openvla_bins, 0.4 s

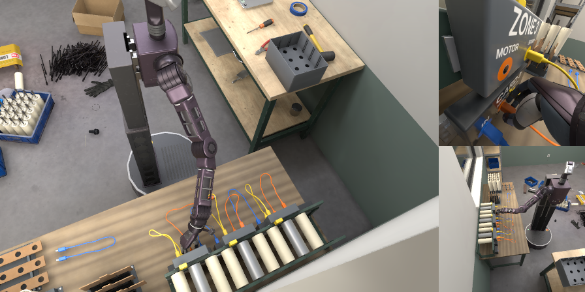R -113 454 1362, 19 76 62, -82 47 -32, 17, tips 10 25 104, 19 56 105, 3 54 106, -9 36 47, -18 35 43. Base. Camera 2232, 8 -48 -87

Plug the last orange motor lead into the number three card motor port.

118 90 112 128 128 128 61 128 127 128 128 127 128 128 130 128 128 128 130 128 128 130 128 128 128
